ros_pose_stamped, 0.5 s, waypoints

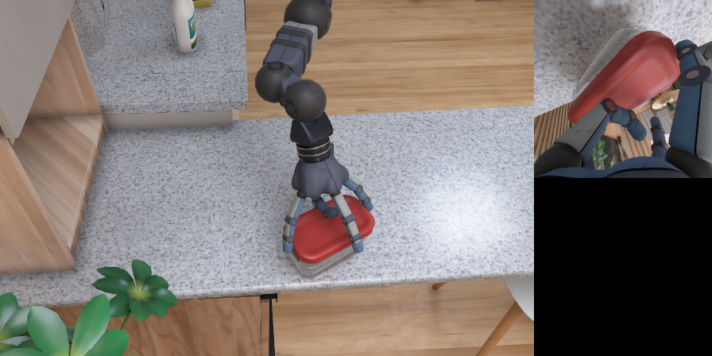R 438 -113 94, 40 13 -91, 87 27 42, 43, tips 0 27 97, 92 0 144, 0 86 147, -92 0 143. Base. Camera 936 -353 842, -64 15 -75, 23 97 0
pose: {position: {x: 0.4384, y: -0.1131, z: 0.0941}, orientation: {x: 0.578, y: 0.787, z: 0.175, w: 0.126}}
gripper: {position: 0.0426}
thumb: {thumb_x: 0.0000, thumb_y: 0.0271, thumb_z: 0.0970}
index: {index_x: 0.0920, index_y: 0.0000, index_z: 0.1435}
middle: {middle_x: 0.0000, middle_y: 0.0857, middle_z: 0.1467}
ring: {ring_x: -0.0922, ring_y: 0.0000, ring_z: 0.1434}
base: {forward: 0.0000, left: 0.0000, turn_left: 0.000}

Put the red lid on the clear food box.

pose: {position: {x: 0.4385, y: -0.1187, z: 0.0791}, orientation: {x: 0.582, y: 0.783, z: 0.198, w: 0.096}}
gripper: {position: 0.0427}
thumb: {thumb_x: 0.0000, thumb_y: 0.0271, thumb_z: 0.0969}
index: {index_x: 0.0764, index_y: 0.0000, index_z: 0.1495}
middle: {middle_x: 0.0000, middle_y: 0.0856, middle_z: 0.1468}
ring: {ring_x: -0.0766, ring_y: 0.0000, ring_z: 0.1495}
base: {forward: 0.0000, left: 0.0002, turn_left: 0.000}
